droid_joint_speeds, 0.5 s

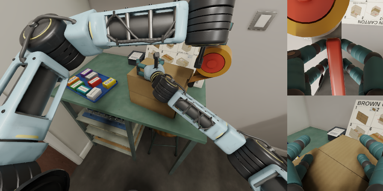R joints 59 3 -65 87 -6 -46 148, 614 162 220, 84 53 -11, 53 -85 -1, 77, tips 18 -47 131, 19 47 131, -19 47 131, -19 -48 131. L joints 112 17 -84 100 46 -77 -10, 575 -48 384, 92 -19 -34, 18 98 -6, 15, tips 19 13 131, 19 -18 130, -19 -15 130, -19 16 131. Torso joints 663. Base. Head 18 46. Camera 130 24 514, 66 22 -72, 31 -95 0

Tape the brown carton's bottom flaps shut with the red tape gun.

[0.00, 0.00, 0.00, 0.00, 0.01, 0.00, 0.00, 0.30, 0.000, 0.000, 0.000, 0.000, 0.000, 0.000, 0.000, 0.000, 0.000, 0.000, 0.000, 0.000, -0.19, 0.56, 0.16, 0.26, 0.08, 0.33, 0.21, 1.00, 0.000, 0.000, 0.000, 0.000, 0.000, 0.000, 0.000, -0.001, 0.003, 0.000, 0.000, 0.000, -0.002, 0.000, 0.000, 0.000, 0.00, 0.00]
